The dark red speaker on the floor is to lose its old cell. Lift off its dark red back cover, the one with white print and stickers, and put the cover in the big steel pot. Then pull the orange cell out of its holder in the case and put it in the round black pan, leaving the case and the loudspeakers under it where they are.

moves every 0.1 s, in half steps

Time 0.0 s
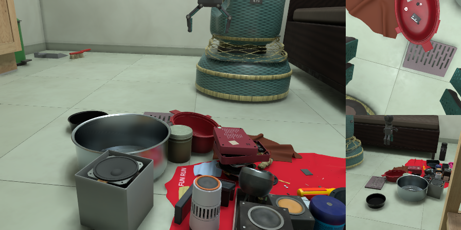C521 R532518502500600500401500512112e550361568

hold
R500504500
R500518500e500518500
R500536500e500536500
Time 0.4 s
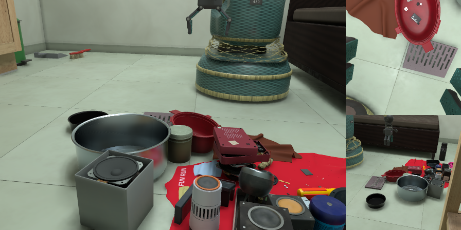C521 R532521502500600500401500512112e550362567

R500548500e500546497
R500546500e498544496
R500544500e500542497
R500538500e502538501
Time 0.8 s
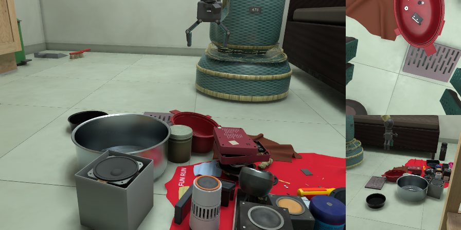C521 R532531502500600500401500512112e550372567

R500522500e502530510
hold
hold
hold
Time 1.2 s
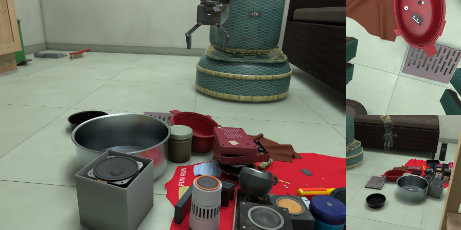C521 R532532502500600500401500512112e550376568

hold
hold
R507514477500498500500
R513528451
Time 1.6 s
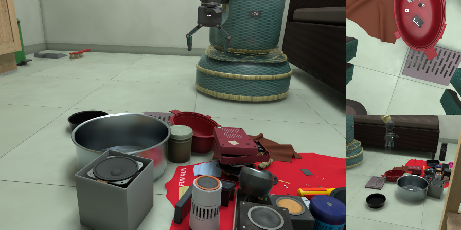C521 R533534498500600500401500511112e550377566

R519544432500496503500
R522548419500492503500
R523554412499492502500
R522554409499492502500
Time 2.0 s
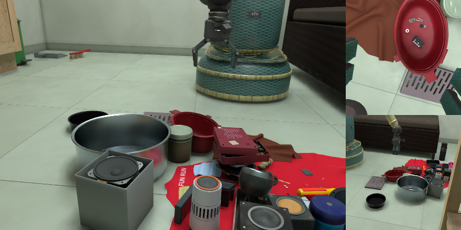C521 R536544483499600501400499507112e553390554

R524554410497492503500
R524556410497492503500
R523556412497492503500
R523556412497492503500
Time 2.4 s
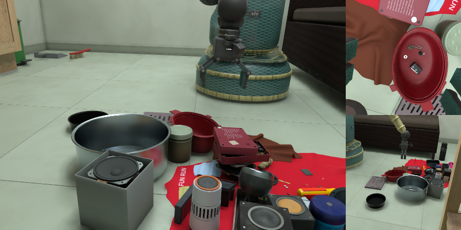C521 R542557461497600501400497500112e557408542

R523556414499492502500
R521552420499494502500
R516544435
R512530452
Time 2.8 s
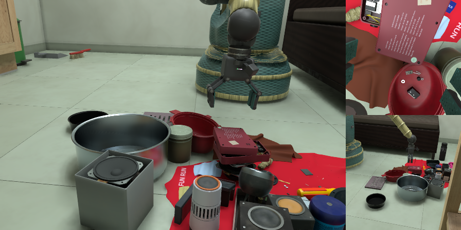C521 R545568446496600501400496497112e559427534

R505516475
hold
R500498500
hold
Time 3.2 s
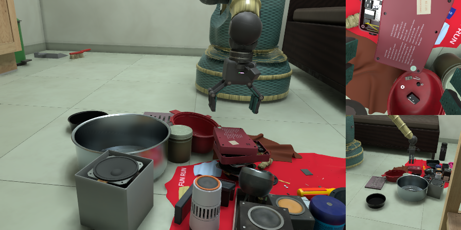C521 R546569443496600500400496497112e559431532

R500502497
R501518483
R502536470
R502554467498498499500
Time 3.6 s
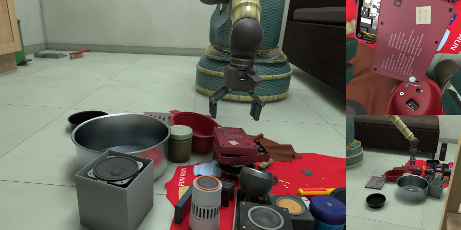C521 R546574439496600500400496497112e558436530

R501560472
R500558482
R499548492
R498534499
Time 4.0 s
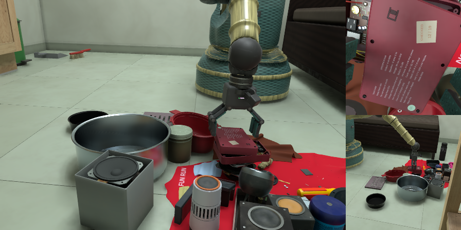C521 R546586436496600500400496496112e557449527

R500526500
R500514500
hold
hold
hold
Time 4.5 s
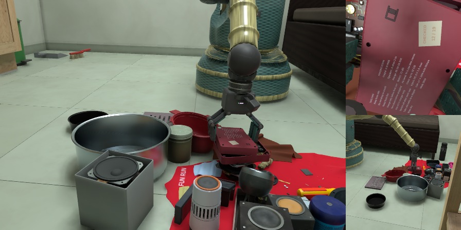C521 R546588436496600499400496496112e557452527

R500498500500500500476
hold
R500500500
hold
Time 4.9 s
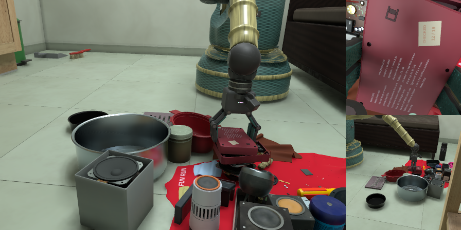C521 R546588436496600499400496496099e557452527

R500494500
R500480500
R498456499
R496428499
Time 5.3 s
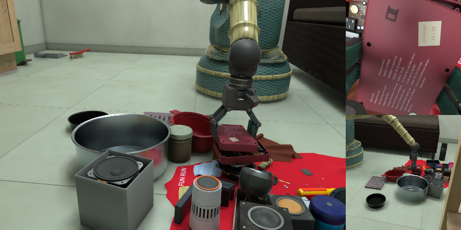C521 R546586436496600499400496496099e557448528

R479418500e501438514
R453422502e481442513
R426442503
R405468503
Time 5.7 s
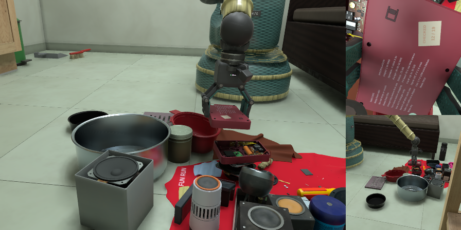C521 R536568436496600499400496496099e552436530

R398492505501500498500
R397500504
R394500504498500499500
R395500506
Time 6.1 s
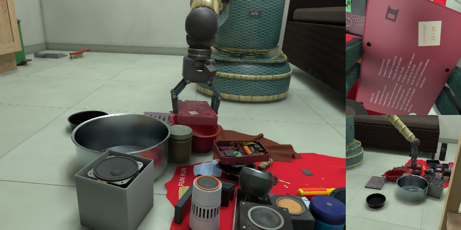C521 R514567437498600499400498496099e537436531

R395500506
R397500504501502498500
R394500504
R395502506498500499500
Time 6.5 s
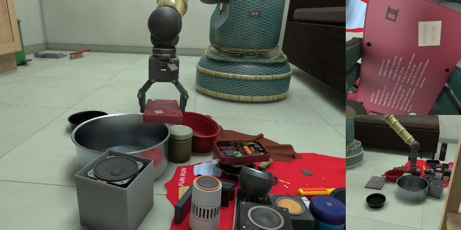C521 R491567439499600500400499497099e523441533

R400500504
R401500502498500499500
R414500503
R434500504
